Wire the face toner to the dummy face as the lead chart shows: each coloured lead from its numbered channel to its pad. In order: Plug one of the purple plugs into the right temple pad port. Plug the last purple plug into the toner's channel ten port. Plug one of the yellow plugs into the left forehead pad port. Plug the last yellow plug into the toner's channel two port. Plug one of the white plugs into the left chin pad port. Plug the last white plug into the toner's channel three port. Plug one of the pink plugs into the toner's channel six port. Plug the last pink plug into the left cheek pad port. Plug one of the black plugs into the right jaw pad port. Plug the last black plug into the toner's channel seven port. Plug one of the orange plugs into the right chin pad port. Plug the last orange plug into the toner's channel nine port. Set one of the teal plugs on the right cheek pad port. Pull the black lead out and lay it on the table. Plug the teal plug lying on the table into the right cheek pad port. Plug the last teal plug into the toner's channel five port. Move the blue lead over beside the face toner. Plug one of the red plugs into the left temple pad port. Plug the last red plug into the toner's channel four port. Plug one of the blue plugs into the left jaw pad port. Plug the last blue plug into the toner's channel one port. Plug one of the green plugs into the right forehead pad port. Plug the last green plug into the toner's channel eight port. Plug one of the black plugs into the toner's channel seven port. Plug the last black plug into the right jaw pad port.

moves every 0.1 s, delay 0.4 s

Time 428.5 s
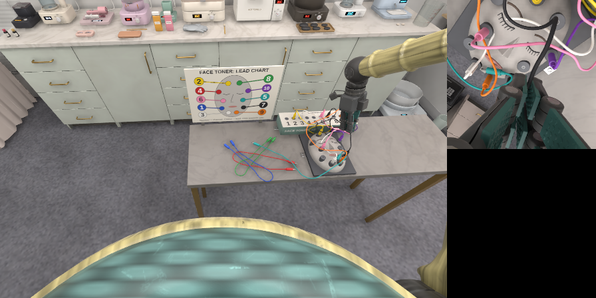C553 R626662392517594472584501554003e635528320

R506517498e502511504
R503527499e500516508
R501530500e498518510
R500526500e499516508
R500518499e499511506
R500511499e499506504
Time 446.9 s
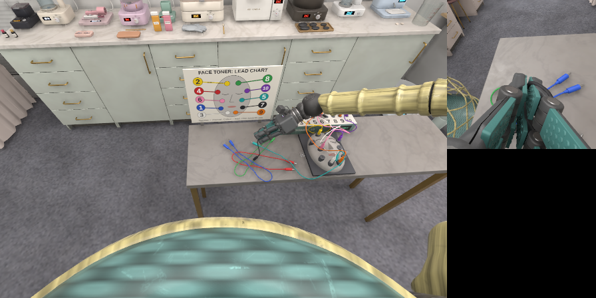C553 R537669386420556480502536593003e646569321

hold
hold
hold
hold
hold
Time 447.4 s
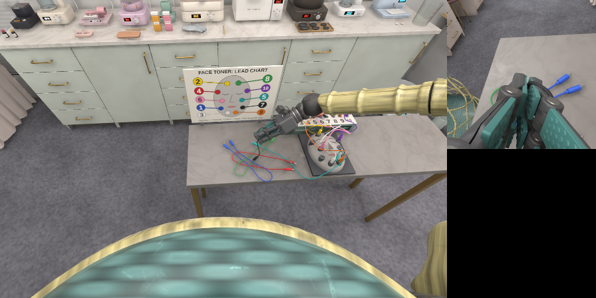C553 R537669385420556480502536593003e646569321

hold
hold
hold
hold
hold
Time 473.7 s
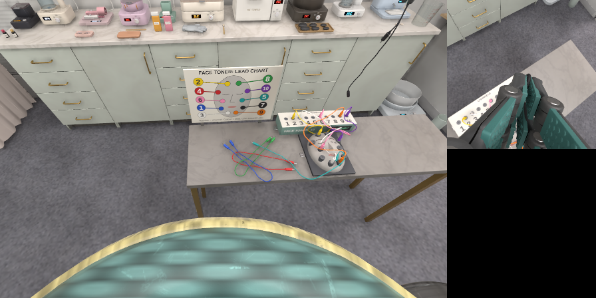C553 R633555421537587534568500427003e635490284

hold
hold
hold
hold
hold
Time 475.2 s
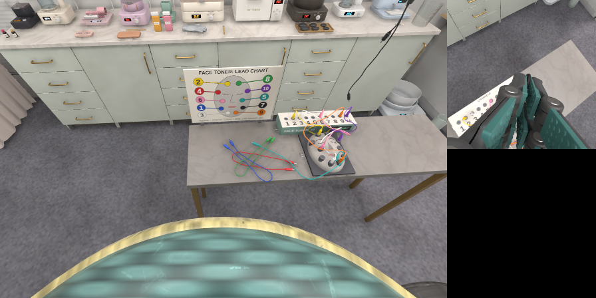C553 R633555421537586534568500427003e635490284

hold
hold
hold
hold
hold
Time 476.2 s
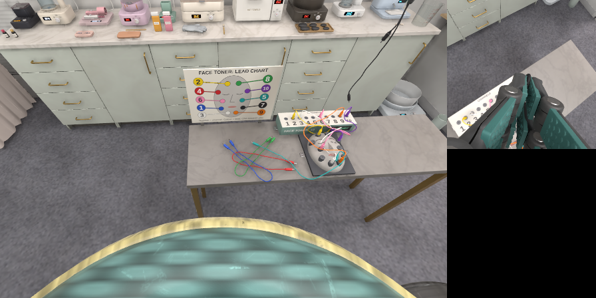C553 R633555421537586534568500427003e635490284

R480499497500497500500
R476499497500495500500
R472499496500494500500
R469499494500493500500
R465499494500492501500
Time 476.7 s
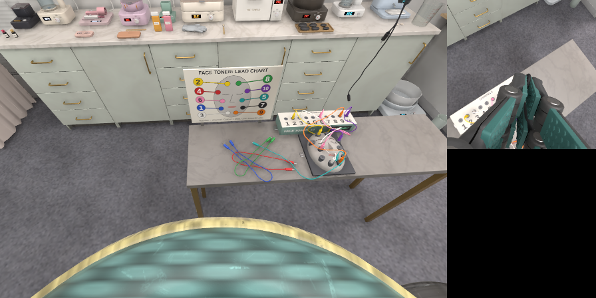C553 R628555420536586535570500429003e634489284

R461498494500491501500
R457499493500491500500
R453499493500491500500
R451499493499490500500
R451500493499490501500e487491503
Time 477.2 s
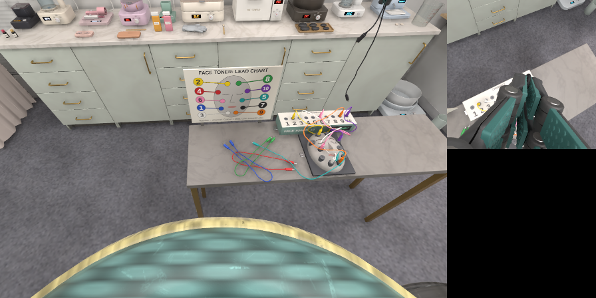C553 R610555418530586540579500439003e632487283

R451500493500491501500e487491503
R451499493500491500500
R451499493500490500500
R451500493500490501500
R451500494500490501500
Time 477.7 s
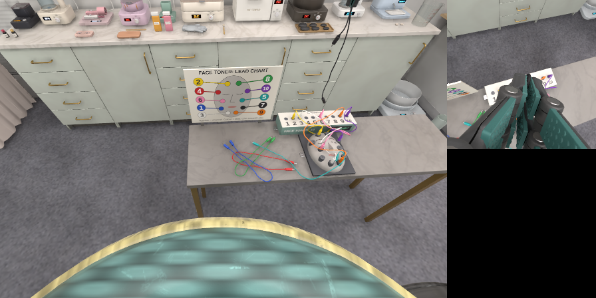C553 R584554414523586545589500454003e625482284

R451500496500491501500
R450500498500491501500
R450501500500490500500
R451502501500490500500
R451502502500490501500
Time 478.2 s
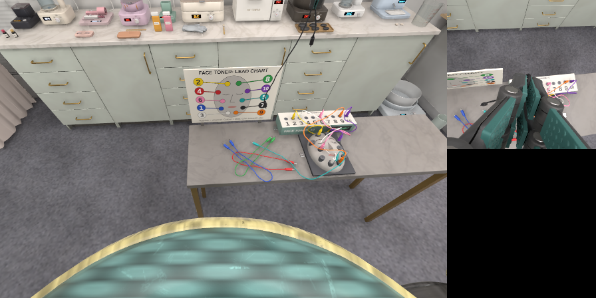C553 R560554412516586548595500469003e619479288

R451502503500491501500
R452501503500491500500
R451501503500491500500
R450501503500491501500
R451502503500492501500
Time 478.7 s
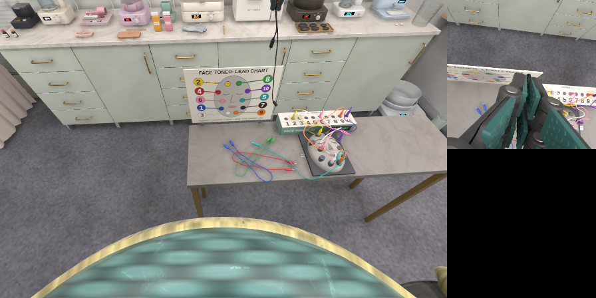C553 R533555413507587550599500486003e608477296

R451502503501494501500
R450502503501496500500
R449502502500497500500
R450509502e461500514
R456517502
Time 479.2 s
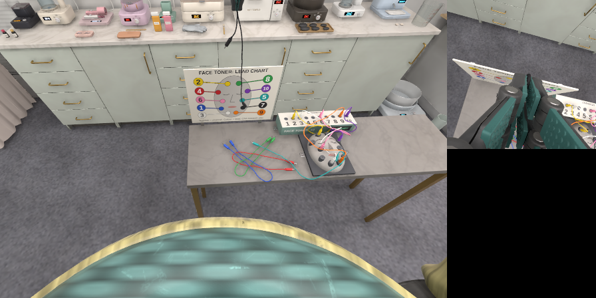C553 R506556415499587550600500502003e594478306

R467529500
R479541498
R491548498
R498550497
R500550494498499500500
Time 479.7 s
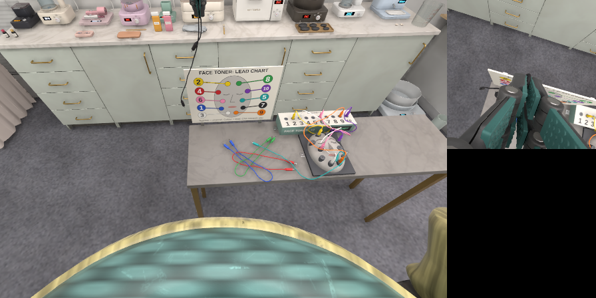C553 R479564416498587549600500505003e571479317

R500549490497500500500
R500546484496500500500
R501543477495500500500e492507507
R501539470495500500500e493504504
R502536465495500499500e495503503
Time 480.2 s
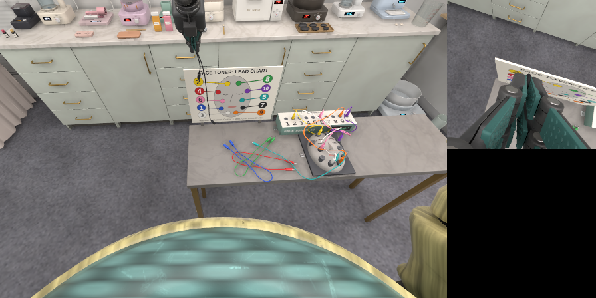C553 R476591414497588548600500505003e564485324

R502533463494500499500e496503503
R502532463494500500500e495503503
R502532462494500500500
R502533461494500499500
R501533462494500499500
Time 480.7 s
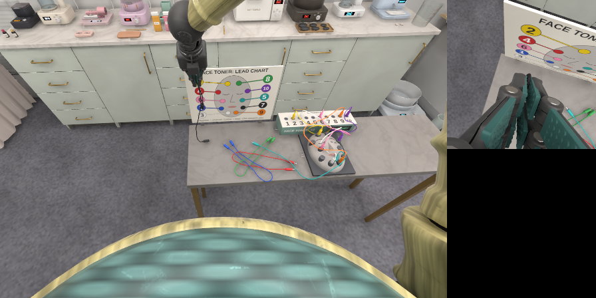C553 R477613398498592540600500505003e560487327

R501532463494500500500
R502532462494500500500
R502532462494500500500
R502532462494500499500
R503533463494500499500
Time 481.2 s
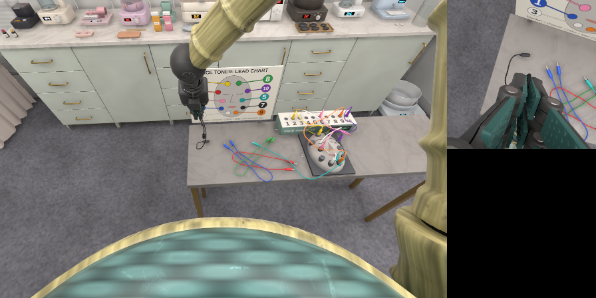C553 R477629379498595531600500505003e556488329

R508535467494500500500
R514536473494500500500
R521537488494500500500e501521516
R524538504494500500500
R517539517495500500500
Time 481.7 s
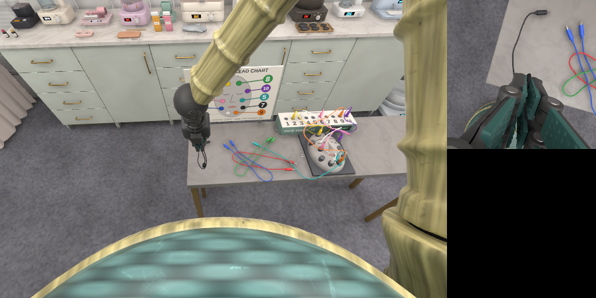C553 R480649357499598520600500505003e549495334

R508539526496500499500
R502538530497500499500
R498536531498500500500
R497534530
R498531528
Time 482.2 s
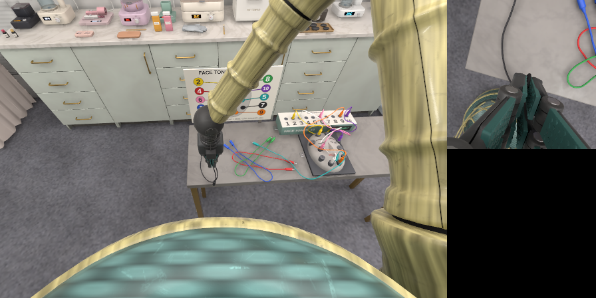C553 R488671360499600509600500505003e552512345

R498528524
R498525521
R498521518
R498518516
R498514513
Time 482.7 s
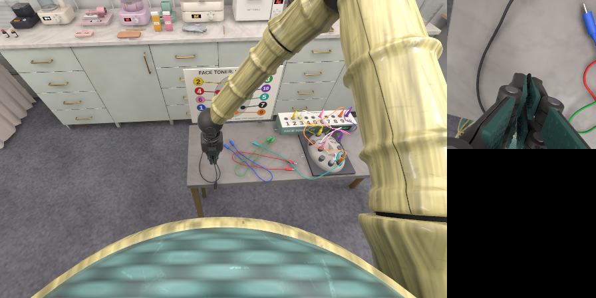C553 R488688374500600506600500505003e553529354

R499511510
R499506506
hold
hold
hold
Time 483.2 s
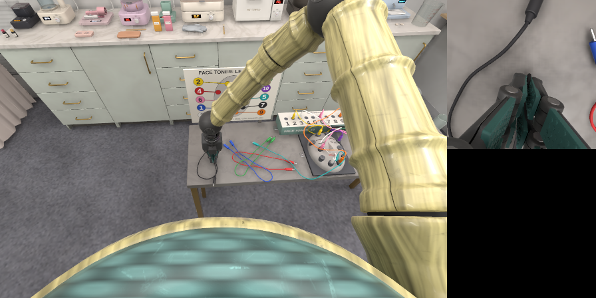C553 R488698384500600507600500505003e552542358

hold
hold
hold
R500501500
hold
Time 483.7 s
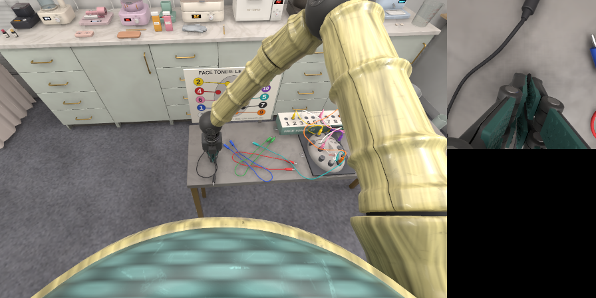C553 R488699384500600507600500505003e552543358

hold
hold
hold
R500500500500500500523
hold
hold
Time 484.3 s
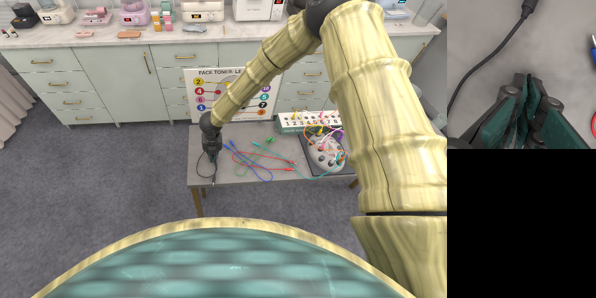C553 R488699384500600507600500505003e552543358

hold
R500499500
R500493500
R500485500500500500504
R500475500e506480494
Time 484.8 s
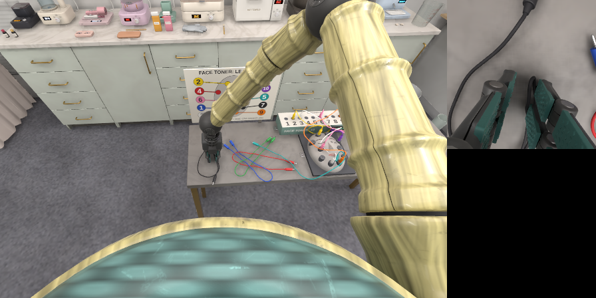C553 R488699384500600507600500505026e552543358

R500468500500500500505
R500467500
R500473499
R500485500
hold
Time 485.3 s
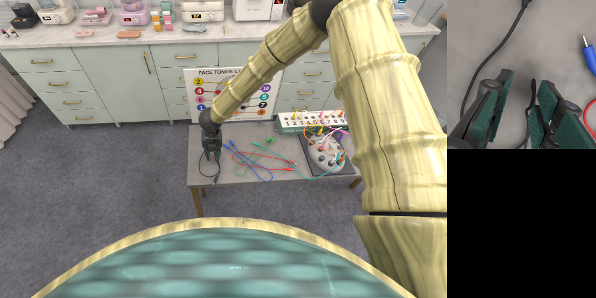C553 R488693384499600507600500505030e554538357

hold
hold
hold
hold
hold
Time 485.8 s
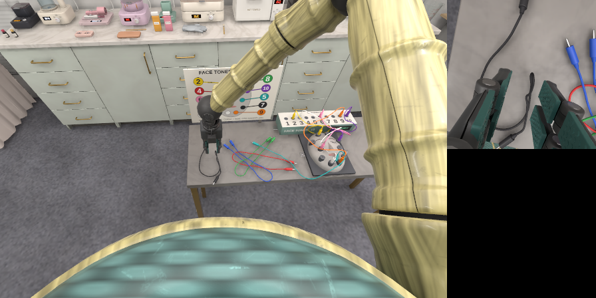C553 R488681384499600507600500505034e558530354

hold
hold
hold
hold
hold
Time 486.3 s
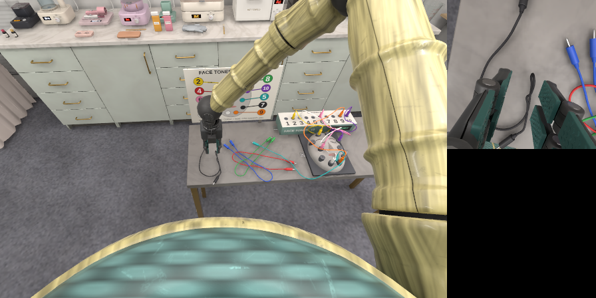C553 R488682384500600507600500505034e558530354

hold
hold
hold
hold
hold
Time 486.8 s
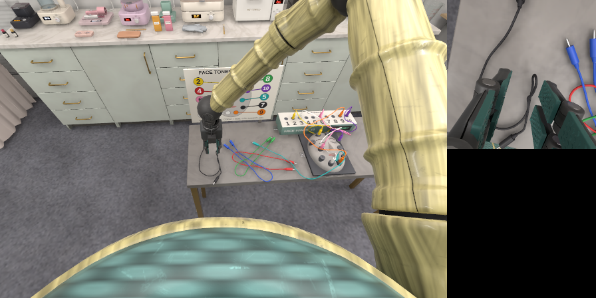C553 R488682384500600507600500505034e558530354

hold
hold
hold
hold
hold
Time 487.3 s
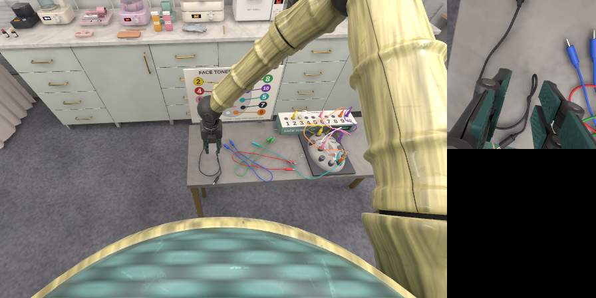C553 R488682384500600507600500505034e558530354

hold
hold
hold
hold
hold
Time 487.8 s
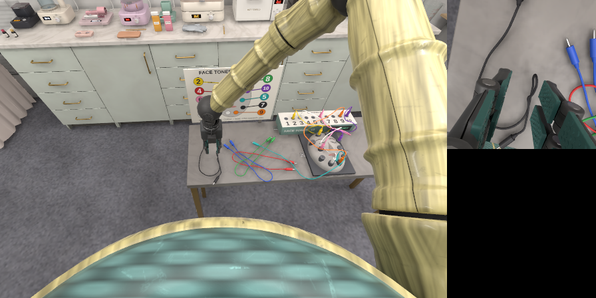C553 R488682384500600507600500505034e558530354

R511496504501499501510
R523492508502496503500
R528493510503492507500
R527496510503489510500
R524498508504487512500
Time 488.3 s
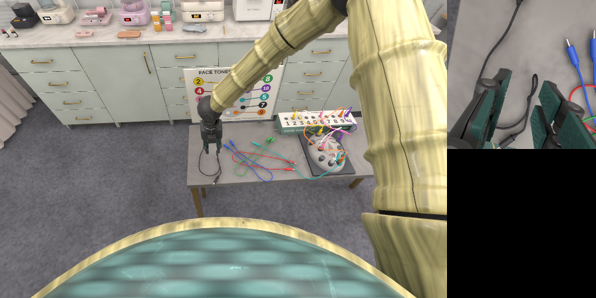C553 R490681385499600508600500506037e560530354

R521499507506486512500
R521499506507486511500
R521500506507487511500
R522501506508487511500
R523501506509488511500e543513487
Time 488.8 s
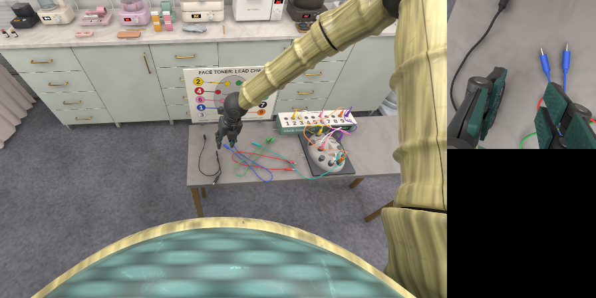C553 R503679390479597513595516527044e585531350

R522501506510488511500e541513486
R521501505511488510500e547522483
R522502505512489510500
R523502506513490509500e534516484
R522502506514491509500e527510486
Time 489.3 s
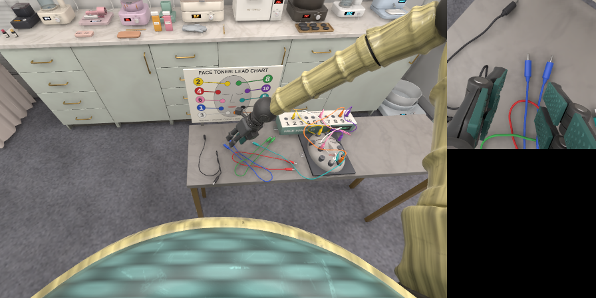C553 R515680393457588521580527553044e609539343

R520503504514490508500e526514486
R521503504515491507500e533524482
R522504504516491506500e533528481
R524506505516492506500e533529479
R523507506516493505500e529528480
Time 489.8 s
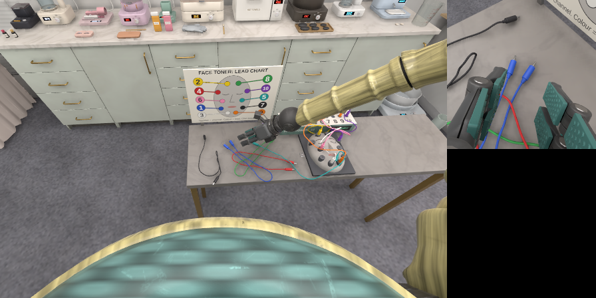C553 R526681395440574529565524572044e625546336

R523509508514495503500e522524484
R522512510511497501500e515521489
R512516509506499501500
R500517506
R495511503
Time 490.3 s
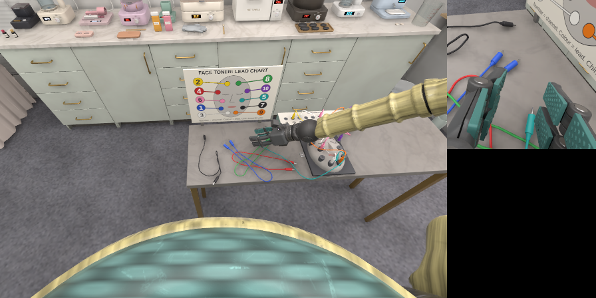C553 R540684398428557539550504586044e643562325

hold
hold
hold
R496506502500503500482
R493513503500505500500
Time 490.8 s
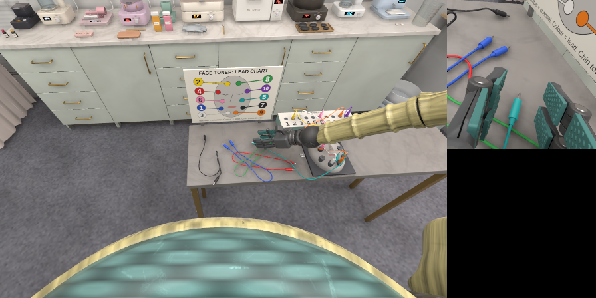C553 R542691401427554541549500587044e643569325

R495514502500504500500
R498510502500503500500
R498506501
hold
R500500500
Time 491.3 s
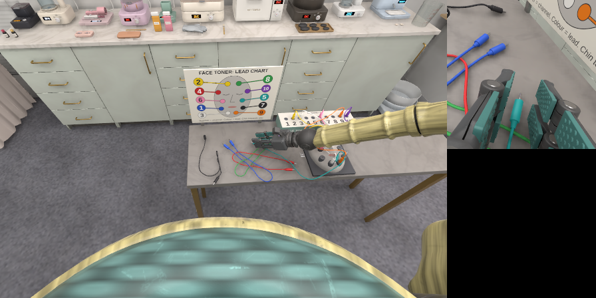C553 R540695402429555545554500584026e646579322

hold
R500500500500500500485
hold
hold
hold
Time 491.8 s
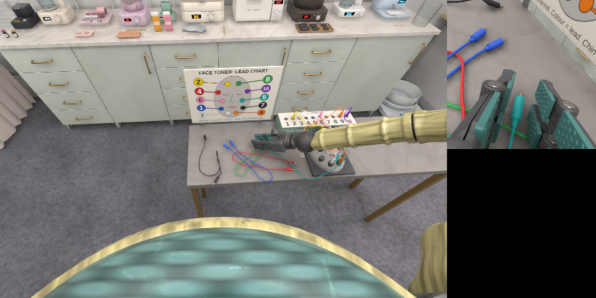C553 R540697402430555546555500584026e647582321

R499500499
R499503500
R500506500
hold
hold
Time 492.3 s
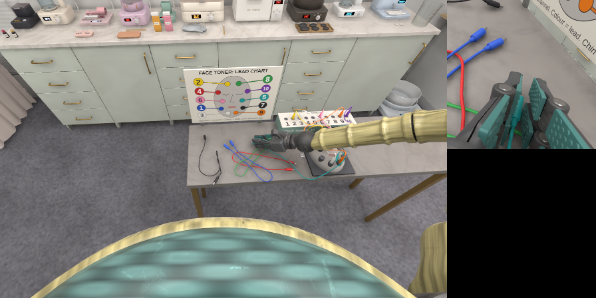C553 R540697402430555546555500584012e647582321

R499503500500500500494
R499503500500500500494
R499503500500500500494
hold
hold
